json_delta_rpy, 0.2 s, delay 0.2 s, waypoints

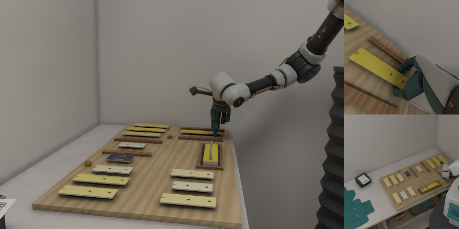R 219 -570 35, -1 -2 -100, -50 -86 2, 49, tips 15 15 124, 24 79 126, 7 78 126, -10 40 66, -21 39 60. Base. Camera 844 488 341, -37 -91 -20, -93 38 2

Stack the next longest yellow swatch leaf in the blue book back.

{"arm": {"position": {"x": 0.0, "y": -0.2, "z": -2.7}, "rotation": {"roll": 0.4, "pitch": -0.2, "yaw": 0.0}, "grip": 0.41, "thumb": {"thumb_x": 0.0, "thumb_y": 5.0, "thumb_z": 0.0}, "index": {"index_x": 0.0, "index_y": -5.0, "index_z": 0.0}, "middle": {"middle_x": 0.0, "middle_y": -6.0, "middle_z": 0.0}, "ring": {"ring_x": 0.0, "ring_y": 0.0, "ring_z": -0.8}, "little": {"little_x": 0.5, "little_y": 0.1, "little_z": -0.7}}, "base": {"forward": 0.3, "left": -0.1, "turn_left": 0.0}}
